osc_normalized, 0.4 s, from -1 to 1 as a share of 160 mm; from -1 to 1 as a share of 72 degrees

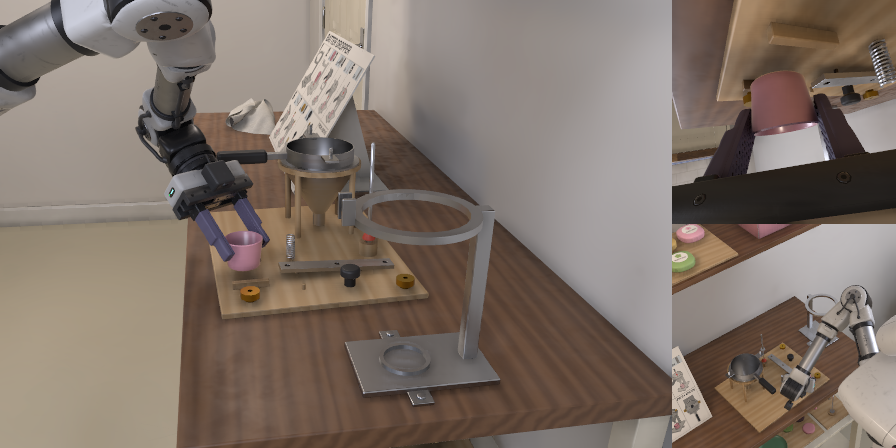R 602 -10 58, 44 -62 -65, 82 58 0, 52. Camera 554 -842 429, 19 90 -38, 98 -20 2

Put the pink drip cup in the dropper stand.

[0.306, -0.310, 0.061, 0.002, 0.003, 0.005, 0.16]
